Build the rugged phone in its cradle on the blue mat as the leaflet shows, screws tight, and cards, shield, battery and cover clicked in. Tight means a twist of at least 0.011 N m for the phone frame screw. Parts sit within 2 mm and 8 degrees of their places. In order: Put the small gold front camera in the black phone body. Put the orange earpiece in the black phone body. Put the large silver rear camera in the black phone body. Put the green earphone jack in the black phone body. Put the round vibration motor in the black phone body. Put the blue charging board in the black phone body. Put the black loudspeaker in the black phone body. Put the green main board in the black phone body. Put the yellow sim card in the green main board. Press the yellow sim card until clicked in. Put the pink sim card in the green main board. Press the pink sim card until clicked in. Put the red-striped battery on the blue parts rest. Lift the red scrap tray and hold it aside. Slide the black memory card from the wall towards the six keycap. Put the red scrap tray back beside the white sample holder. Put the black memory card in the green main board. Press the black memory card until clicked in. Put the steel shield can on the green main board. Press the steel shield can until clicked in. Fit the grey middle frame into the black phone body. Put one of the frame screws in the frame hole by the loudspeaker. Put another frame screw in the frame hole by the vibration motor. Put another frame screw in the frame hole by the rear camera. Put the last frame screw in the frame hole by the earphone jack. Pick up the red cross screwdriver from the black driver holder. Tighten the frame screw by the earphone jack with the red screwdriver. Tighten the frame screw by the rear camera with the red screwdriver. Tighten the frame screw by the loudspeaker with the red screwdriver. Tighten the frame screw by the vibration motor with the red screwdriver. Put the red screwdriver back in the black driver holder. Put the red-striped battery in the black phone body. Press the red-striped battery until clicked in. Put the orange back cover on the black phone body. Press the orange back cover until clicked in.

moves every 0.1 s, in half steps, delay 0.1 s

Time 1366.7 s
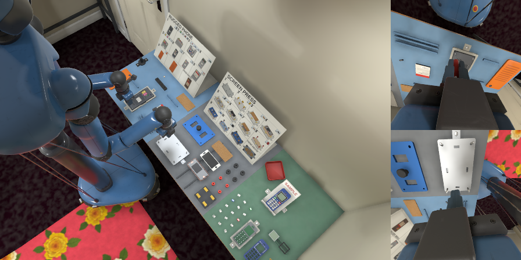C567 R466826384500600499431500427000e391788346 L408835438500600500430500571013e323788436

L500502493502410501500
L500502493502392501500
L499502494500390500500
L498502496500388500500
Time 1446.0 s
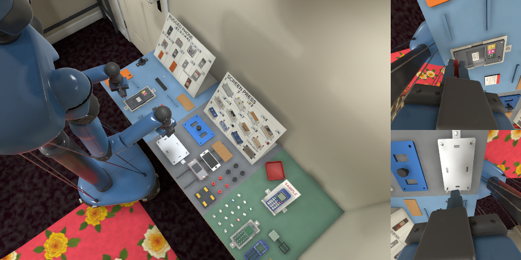C567 R465825384500600499431500427000e391788346 L399836451500600500599500514013e315787432

L496508495500584500500
L498508496499584502500
L498508496499584502500
L496508495500584500500
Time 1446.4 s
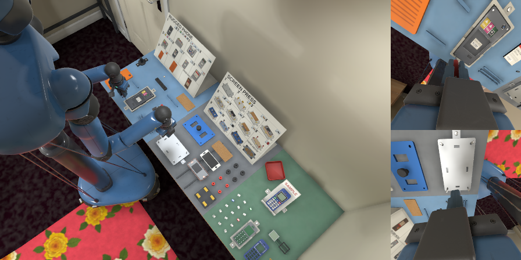C567 R465825384500600499431500427000e391788346 L399836451500600500588500452013e316787432

L496508495500584500500
L496508495500584500500
L498508496499586502500
L496508495499586502500
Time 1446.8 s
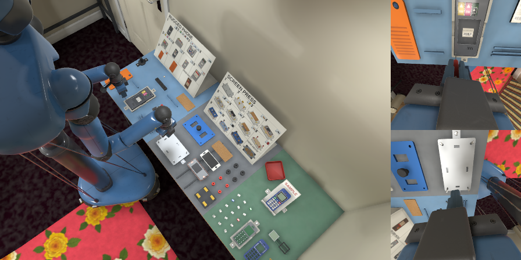C567 R465825384500600499431500427000e391788346 L399836451500600500542500409013e315787432

L496508495500584500500
L496508495500584500500
L496508495500584500500
L496508495500584500500
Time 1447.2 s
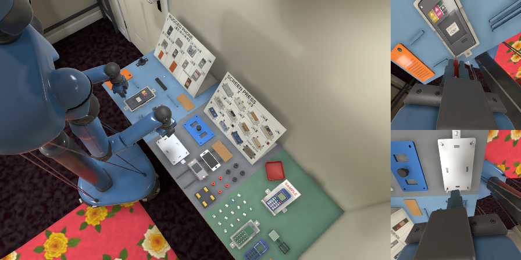C567 R465825384500600499431500427000e391788346 L399836451500600500480500402013e315787432

L496508495500584500500
L496508495500584500500
L496508495500584500500
L495510497500584500500
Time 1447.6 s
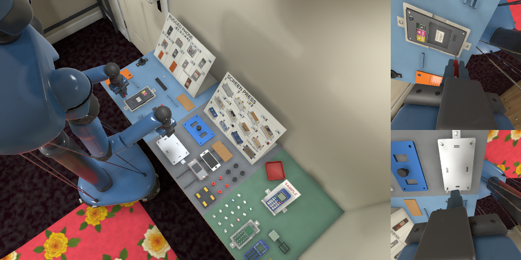C567 R465825384500600499431500427000e391788346 L399836451500600500426500433013e315787432

L495508497500584500500
L496508495502584501500
L496508495502586501500
L495508497499586502500
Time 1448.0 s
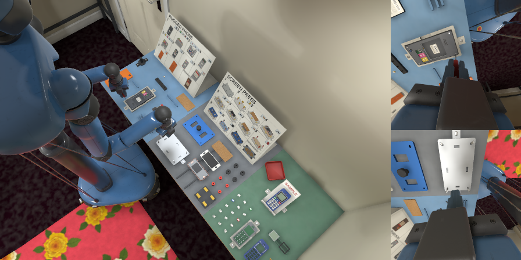C567 R465825384500600499431500427000e391788346 L399836450501600501401501490013e315787432

L495508497499584502500
L495508497500584500500
L495508497500566500500
L496508495500532500500
